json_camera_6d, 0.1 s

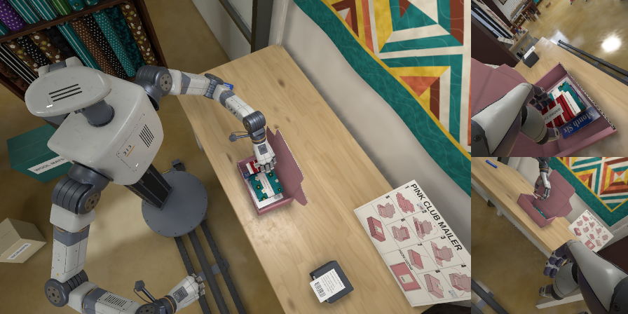R -156 459 964, 16 30 94, 76 -64 8, 16, tips 9 10 125, 20 40 114, 5 42 112, -11 44 112, -28 57 109. L 112 31 1178, 7 39 92, -37 -85 38, 51, tips 15 -13 124, 21 -78 125, 5 -79 125, -12 -78 122, -28 -75 109. Base. Camera 2021, -2 -40 -92
{"right": {"position": [-0.156, 0.459, 0.964], "rotation": [-0.628, -0.707, 0.325, 0.762, -0.643, 0.075], "gripper": 0.016, "thumb": [0.009, 0.010, 0.125], "index": [0.020, 0.040, 0.114], "middle": [0.005, 0.042, 0.112], "ring": [-0.011, 0.044, 0.112], "little": [-0.028, 0.057, 0.109]}, "left": {"position": [0.112, 0.031, 1.178], "rotation": [-0.926, 0.367, -0.085, -0.371, -0.845, 0.385], "gripper": 0.051, "thumb": [0.015, -0.013, 0.124], "index": [0.021, -0.078, 0.125], "middle": [0.005, -0.079, 0.125], "ring": [-0.012, -0.078, 0.122], "little": [-0.028, -0.075, 0.109]}, "base": [0.000, 0.000, 0.000]}

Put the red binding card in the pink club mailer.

{"right": {"position": [-0.155, 0.459, 0.965], "rotation": [-0.628, -0.707, 0.325, 0.762, -0.643, 0.073], "gripper": 0.016, "thumb": [0.009, 0.010, 0.125], "index": [0.020, 0.040, 0.113], "middle": [0.005, 0.042, 0.112], "ring": [-0.011, 0.044, 0.112], "little": [-0.028, 0.057, 0.109]}, "left": {"position": [0.135, 0.075, 1.165], "rotation": [-0.926, 0.370, -0.081, -0.371, -0.843, 0.390], "gripper": 0.036, "thumb": [0.017, -0.036, 0.120], "index": [0.021, -0.066, 0.123], "middle": [0.004, -0.071, 0.123], "ring": [-0.013, -0.074, 0.121], "little": [-0.028, -0.075, 0.109]}, "base": [0.000, 0.000, 0.000]}
